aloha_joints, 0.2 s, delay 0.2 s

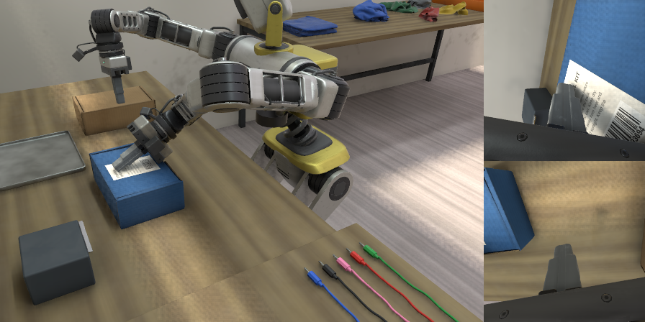R joints 105 61 -87 110 109 -94 52, 398 -229 163, 0 18 -98, 0 -98 -18, 0. L joints 109 10 -119 118 36 -83 32, 485 6 94, 87 -2 -49, -49 1 -87, 0. Torso joints 285. Base. Camera 680 871 607, -46 -73 -51, -85 53 1
[1.895, 0.171, -2.084, 2.054, 0.629, -1.451, 0.558, 0.00, 1.833, 1.060, -1.519, 1.924, 1.904, -1.649, 0.909, 0.00, 0.285, 0.000, 0.000, 0.000]

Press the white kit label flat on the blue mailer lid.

[1.923, 0.156, -2.061, 2.160, 0.670, -1.537, 0.615, 0.00, 1.832, 1.059, -1.519, 1.924, 1.903, -1.648, 0.909, 0.00, 0.285, 0.000, 0.000, 0.000]
